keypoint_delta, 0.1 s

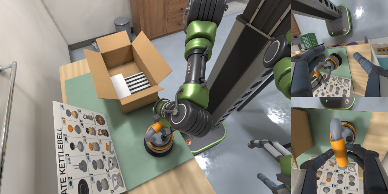R 35 527 221, -8 99 9, 53 12 -84, 26, tips 0 -21 144, 12 21 146, -12 24 146. L 308 460 70, -3 90 43, 6 43 -90, 70, tips 0 44 145, 12 -43 147, -12 -43 147. Base. Camera 776, -4 83 55, 100 5 0

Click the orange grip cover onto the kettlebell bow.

R500509500509501487493498512t500520493i500480492m500482494 L500500500500502496500498505t500500500i500500500m500500500 B500500500
